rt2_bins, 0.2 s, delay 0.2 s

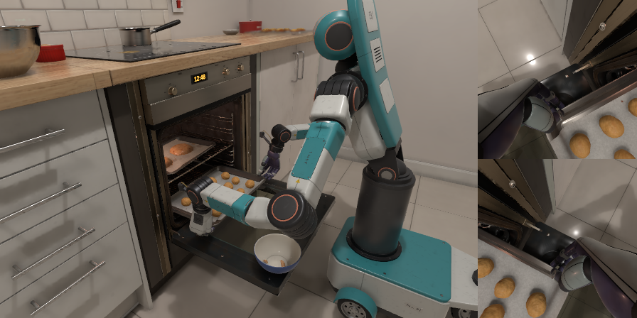R 534 -57 55, 28 74 -61, 0 -64 -77, 0, tips 17 48 119, 24 63 123, 4 60 122, -13 58 119, -27 69 108. L 535 359 55, 28 -74 -62, 0 -64 77, 0, tips 17 -48 119, 24 -62 123, 4 -60 122, -12 -58 119, -28 -59 108. Camera -61 1005 734, 50 -75 -44, -84 -55 -3

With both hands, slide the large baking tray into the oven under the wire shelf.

0 150 128 128 128 128 128 255 128 128 128 128 128 128 128 128 128 128 128 128 128 128 128 150 128 128 128 128 128 255 128 128 128 128 128 128 128 128 128 128 128 128 128 128 128
